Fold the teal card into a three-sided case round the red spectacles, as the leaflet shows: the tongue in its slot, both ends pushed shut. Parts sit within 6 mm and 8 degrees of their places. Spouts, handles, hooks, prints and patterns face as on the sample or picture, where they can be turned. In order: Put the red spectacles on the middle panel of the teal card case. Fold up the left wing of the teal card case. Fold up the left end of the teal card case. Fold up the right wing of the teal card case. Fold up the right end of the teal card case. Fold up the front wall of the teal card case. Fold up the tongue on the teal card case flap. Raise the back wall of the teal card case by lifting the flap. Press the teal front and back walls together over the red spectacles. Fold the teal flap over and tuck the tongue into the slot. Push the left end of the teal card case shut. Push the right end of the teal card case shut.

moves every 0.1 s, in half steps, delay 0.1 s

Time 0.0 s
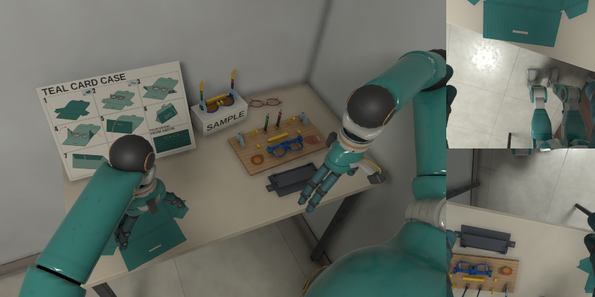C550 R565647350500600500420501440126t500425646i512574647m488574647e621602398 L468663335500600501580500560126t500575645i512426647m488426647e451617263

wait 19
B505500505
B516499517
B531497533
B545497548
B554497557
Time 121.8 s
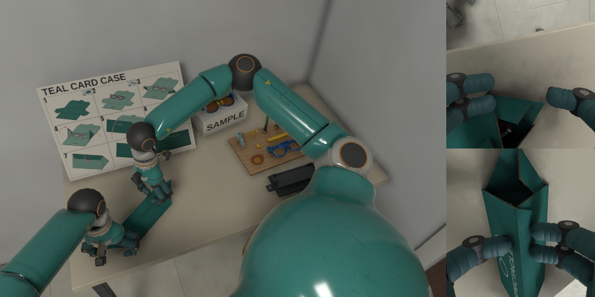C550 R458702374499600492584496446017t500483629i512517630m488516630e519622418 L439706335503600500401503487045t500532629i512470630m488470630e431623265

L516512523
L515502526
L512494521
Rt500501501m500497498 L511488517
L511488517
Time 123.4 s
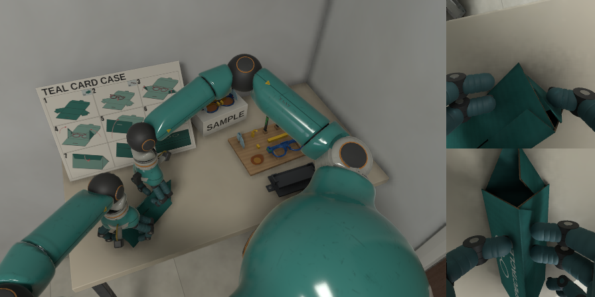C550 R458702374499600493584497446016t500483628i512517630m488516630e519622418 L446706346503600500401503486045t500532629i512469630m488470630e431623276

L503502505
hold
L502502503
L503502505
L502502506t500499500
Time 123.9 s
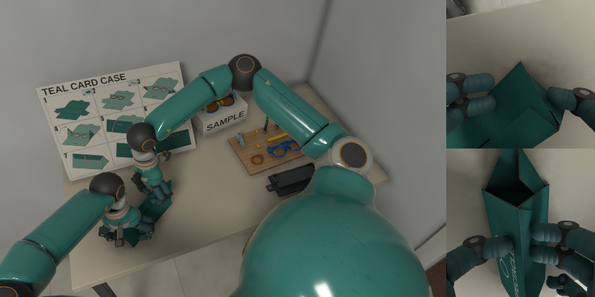C550 R458702374499600493584497446016t500483628i512517630m488516630e519622418 L447706346503600500401503486045t500532630i512469630m488470630e431624277

L503502508t500498500
L502502506
R498500501500500500500 L498500501500500500500
Lt500497500
R500502500
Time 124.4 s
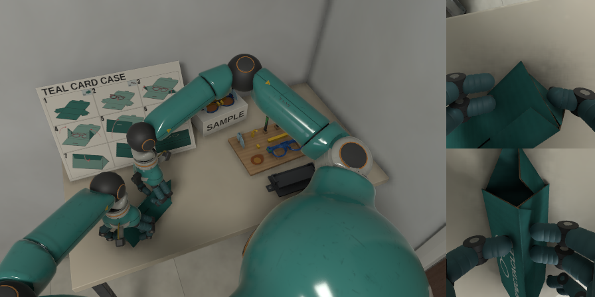C550 R458702375499600493584497446015t500483628i512516629m488515629e519622418 L447706346503600500401503486045t500532630i512469630m488470630e431624277

Ri500497499m500497499
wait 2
L497502495
L493502490
hold
L498500497t500501500
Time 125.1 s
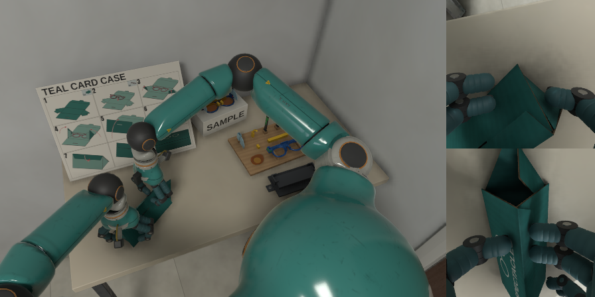C550 R458702375499600493584497446015t500483629i512515629m488515629e519622418 L446706345503600500401503486044t500530630i512469630m488470630e431624276

hold
hold
R500506500 L498492501502502499500
R500508500 L498486504
L499490506
L501496509
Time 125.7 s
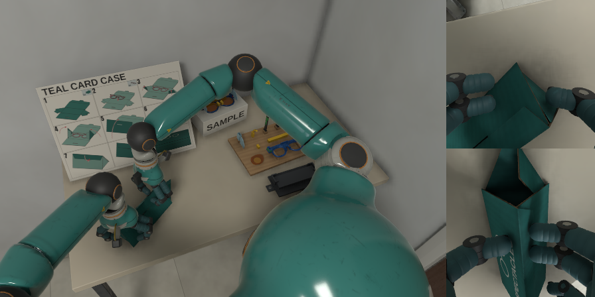C550 R458702375499600493584497446015t500483629i512515629m488515629e519622418 L446704345503600501401503487045t500531630i512469630m488470630e431623275

R500508500 L503500508
L504502507
L504502507
L503502508
L503502508
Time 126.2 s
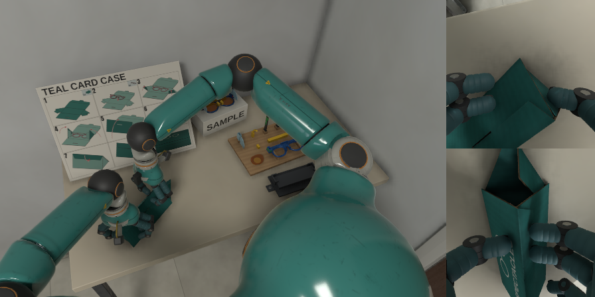C550 R458702375499600493584497446015t500483628i512515629m488515629e519622418 L446704347503600500401503486046t500533630i512469630m488470630e431623277

L504502509
hold
Lt500497499
hold
Lt500496499
L503502508
Lt500495499
L504502509
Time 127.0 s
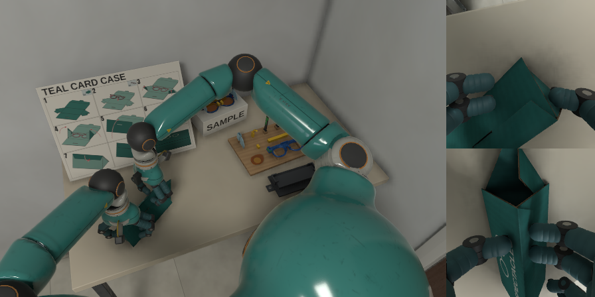C550 R458702375499600493584497446015t500483628i512515629m488515629e519622418 L447704347503600500401503486047t500534629i512469630m488470630e431623277

L505502511
L505502511t500494499
hold
hold
L503502505t500494499
L501502502t500493499
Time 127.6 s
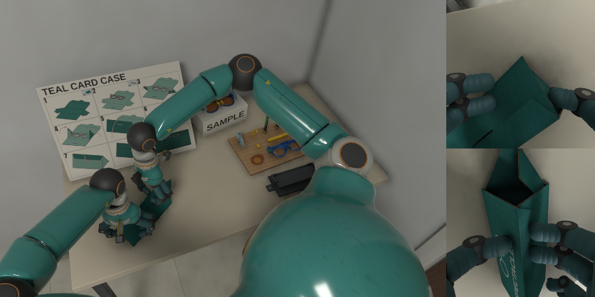C550 R458702375499600493584497446015t500483628i512515629m488515629e519622418 L447704348503600500401503486046t500533629i512469630m488470630e431623278

L498502497501504497500
L496502493
L494502492
L494502492t500498500
L496502493t500502500
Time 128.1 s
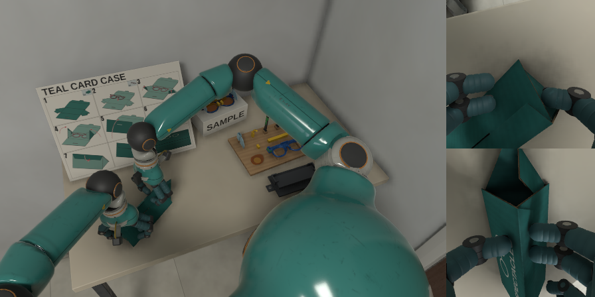C550 R458702375499600493584497446015t500483628i512515629m488515629e519622418 L446705346504600501401504487040t500527629i512469630m488470630e431624276

L498500497t500504501
Lt500505501
hold
R500500500500500500500i500499500
hold
hold
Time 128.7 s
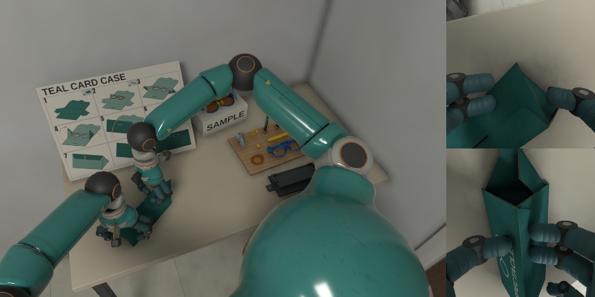C550 R458702375499600493584497446015t500483629i512515629m488515629e519622418 L446705346504600501401504488045t500531630i512469630m488470630e431624275

Rt500502500i500498500m500498500
Lt500496500i500502500m500502500
Rt500501500i500499500m500499500 L497496495t500487500i500511500m500511500
Rt500499500i500501500m500501500 L493490490t500487500i500512500m500512500
Rt500498500i500502500m500502500 L492480488500502500500i500511500m500511500
Rt500496500i500504500m500504500 L493472490500504500500t500502499i500500499m500500499
